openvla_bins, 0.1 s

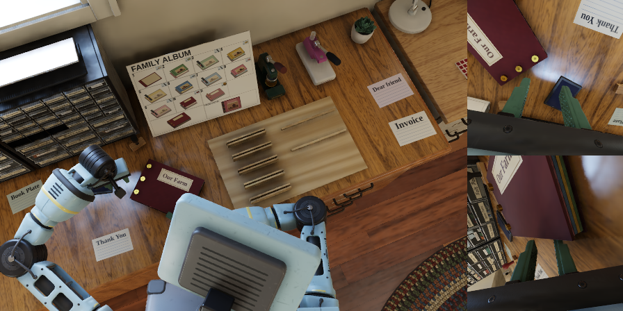R -205 212 1408, -65 -21 73, 52 58 63, 26. L -365 85 1314, 1 33 94, -92 37 -12, 45. Base. Camera 1435, 0 -32 -95

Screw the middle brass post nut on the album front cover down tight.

135 123 130 128 127 124 60 128 128 128 128 128 128 103 128 128 128
